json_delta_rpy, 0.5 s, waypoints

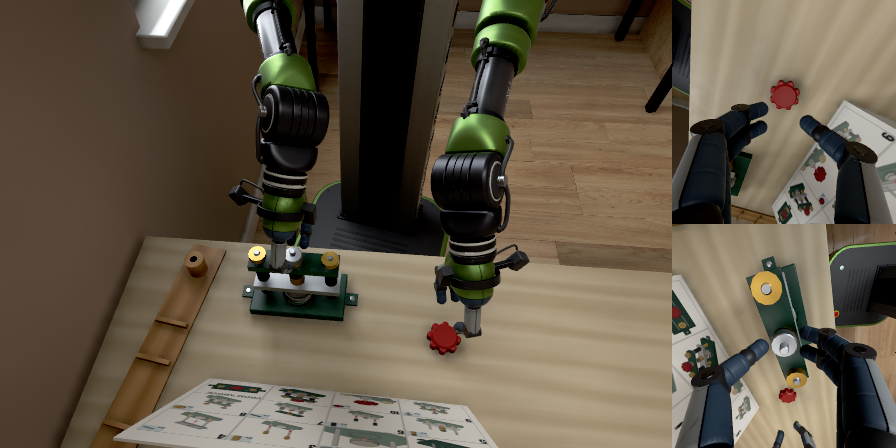R 495 -20 899, -1 0 -100, -100 -3 1, 34, tips 0 -26 145, 12 25 147, -12 25 147. L 498 249 859, 0 0 -100, 88 48 0, 35, tips 0 26 145, 12 -26 147, -12 -26 147. Base. Camera 869 190 1542, -56 -20 -80, -31 95 -2

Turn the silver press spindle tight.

{"right": {"position": {"x": 2.2, "y": -0.1, "z": -1.0}, "rotation": {"roll": 0.3, "pitch": -0.7, "yaw": 16.2}, "thumb": {"thumb_x": 0.0, "thumb_y": -0.3, "thumb_z": 0.0}, "index": {"index_x": 0.0, "index_y": 0.1, "index_z": -0.1}, "middle": {"middle_x": 0.0, "middle_y": -0.6, "middle_z": -0.1}}, "left": {"position": {"x": 0.1, "y": 0.2, "z": -0.2}, "thumb": {"thumb_x": 0.0, "thumb_y": 0.1, "thumb_z": 0.0}, "index": {"index_x": 0.0, "index_y": 0.2, "index_z": 0.0}, "middle": {"middle_x": 0.0, "middle_y": -0.4, "middle_z": -0.3}}, "base": {"forward": 0.1, "left": 0.0, "turn_left": 0.0}}
